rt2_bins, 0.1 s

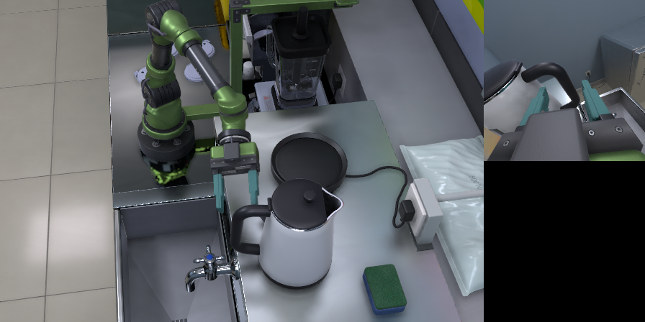R 565 130 146, 96 -10 -25, -15 -97 -18, 59. Camera 1308 17 1197, -63 10 -77, 15 99 1

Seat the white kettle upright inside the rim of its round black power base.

0 136 127 125 128 128 128 114
